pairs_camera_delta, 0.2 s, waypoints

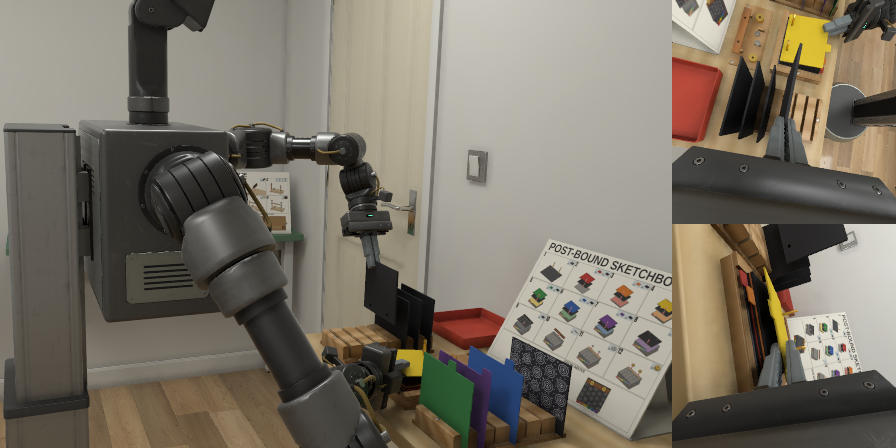R 126 276 1325, 57 2 82, 18 -98 -11, 8. L 87 89 1602, 17 94 -31, -91 3 -41, 3. Base. Camera 544, 3 -98 -17

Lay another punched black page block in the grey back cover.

R: position x=+0 y=-1 z=+0 grip=+1 | L: position x=+2 y=-44 z=-15 rotation rx=+0.9 ry=+0.3 rz=-1.5 grip=-3 | base forward=+0 left=+0 turn_left=+0.0
